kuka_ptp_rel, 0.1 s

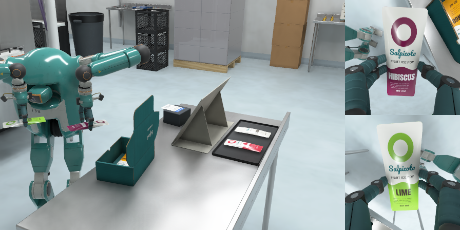R joints 110 50 -71 126 101 -90 -99, 339 -51 151, 0 -1 -100, -94 -33 0, 56, tips 0 -36 145, 12 37 146, -12 37 147. L joints 116 85 -90 125 105 -80 -94, 401 238 149, 0 0 -100, 92 40 0, 55, tips 0 36 145, 12 -37 147, -12 -36 147. Torso joints 438. Base. Camera 1925 434 797, -92 11 -37, 12 99 1

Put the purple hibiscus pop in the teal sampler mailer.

R: PTP_REL {A1 -0.03, A2 0.05, A3 0.00, A4 -0.02, A5 -0.01, A6 0.01, A7 -0.07}
R: GRIP(40.8)
L: PTP_REL {A1 0.00, A2 -0.07, A3 0.00, A4 -0.06, A5 0.00, A6 -0.01, A7 0.01}
L: GRIP(40.8)
SET_base({forward 3.2, left -2.0, turn_left 0.10})
